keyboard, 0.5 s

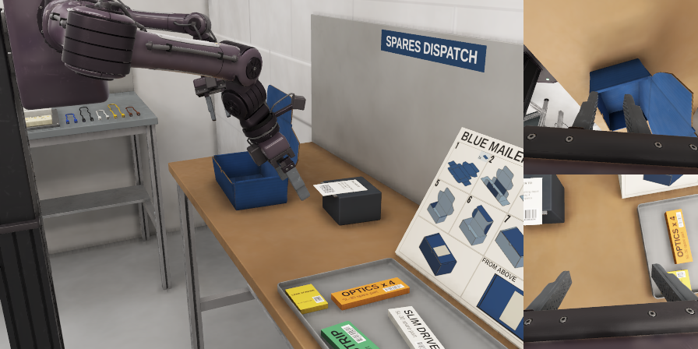R 48 416 1099, 43 89 13, 28 0 -96, 110. L -139 420 1709, 20 90 -40, 98 -22 0, 34. Base. Camera 1447, -1 34 94, 100 3 0

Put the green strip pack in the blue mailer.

R> d40 s122 l1 L> a1 r2 w3 k2 q2 j1
